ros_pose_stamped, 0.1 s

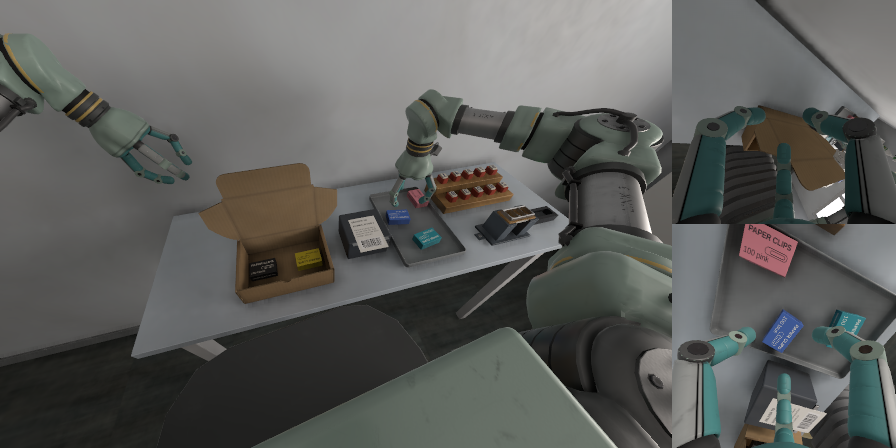R 502 -401 105, 1 -5 -100, -98 22 -2, 73, tips 0 -45 147, 39 22 147, -38 22 146. L 640 162 239, 0 -45 -89, 83 -49 25, 50, tips 0 33 147, 29 -16 147, -28 -16 147. Base. Head -20 48. Camera 101 -29 545, 62 -23 -75, -35 -94 0
right_pose: {position: {x: 0.5020, y: -0.4011, z: 0.1052}, orientation: {x: 0.626, y: -0.780, z: 0.022, w: 0.014}}
right_gripper: {position: 0.0728}
right_thumb: {thumb_x: 0.0000, thumb_y: -0.0446, thumb_z: 0.1467}
right_index: {index_x: 0.0386, index_y: 0.0221, index_z: 0.1468}
right_middle: {middle_x: -0.0382, middle_y: 0.0221, middle_z: 0.1460}
left_pose: {position: {x: 0.6398, y: 0.1616, z: 0.2388}, orientation: {x: 0.857, y: 0.460, z: -0.109, w: 0.205}}
left_gripper: {position: 0.0498}
left_thumb: {thumb_x: 0.0000, thumb_y: 0.0329, thumb_z: 0.1468}
left_index: {index_x: 0.0285, index_y: -0.0164, index_z: 0.1467}
left_middle: {middle_x: -0.0284, middle_y: -0.0164, middle_z: 0.1466}
base: {forward: 0.0000, left: 0.0000, turn_left: 0.000}
head: {pan: -0.356, tilt: 0.837}

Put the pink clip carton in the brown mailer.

right_pose: {position: {x: 0.5387, y: -0.4630, z: 0.0959}, orientation: {x: 0.657, y: -0.753, z: 0.034, w: 0.016}}
right_gripper: {position: 0.0734}
right_thumb: {thumb_x: 0.0000, thumb_y: -0.0451, thumb_z: 0.1467}
right_index: {index_x: 0.0382, index_y: 0.0225, index_z: 0.1467}
right_middle: {middle_x: -0.0386, middle_y: 0.0222, middle_z: 0.1461}
left_pose: {position: {x: 0.6398, y: 0.1615, z: 0.2389}, orientation: {x: 0.857, y: 0.460, z: -0.109, w: 0.205}}
left_gripper: {position: 0.0502}
left_thumb: {thumb_x: 0.0000, thumb_y: 0.0331, thumb_z: 0.1471}
left_index: {index_x: 0.0288, index_y: -0.0165, index_z: 0.1467}
left_middle: {middle_x: -0.0287, middle_y: -0.0166, middle_z: 0.1467}
base: {forward: 0.0002, left: 0.0002, turn_left: 0.000}
